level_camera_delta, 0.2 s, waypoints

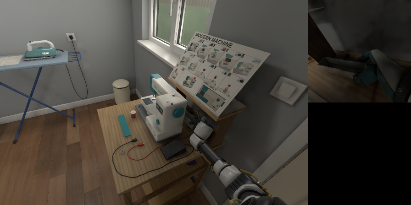R 287 649 653, -34 69 63, 87 -2 49, 38, tips 15 19 124, 24 72 125, 5 72 125, -10 42 56, -22 42 51. Base. Head -33 34. Camera 1415, 2 61 79, 100 -3 0

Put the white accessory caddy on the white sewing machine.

R496492493500501501485t505542484i498477493m500478491r500500500l500500500 B500500500 E501500
